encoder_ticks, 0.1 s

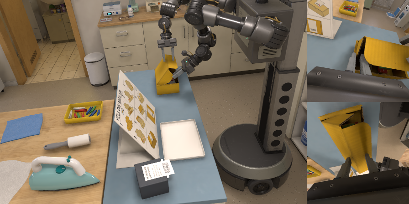R joints 105 16 -104 89 -58 21 78, 560 -26 173, -2 37 -93, -100 -4 0, 42. L joints 112 -16 -137 124 -79 -45 59, 536 79 115, 81 2 -58, 2 -100 0, 13. Torso joints 709. Base. Camera 600 1461 882, 5 -83 -56, -99 2 -11
3247,2226,864,3063,1385,2286,2931,42,3319,1867,488,3456,1148,1537,2722,13,709,0,0,2048

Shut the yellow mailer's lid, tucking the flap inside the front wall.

3245,2224,863,3064,1386,2283,2932,42,3365,1876,501,3522,1161,1568,2744,13,708,0,0,2048
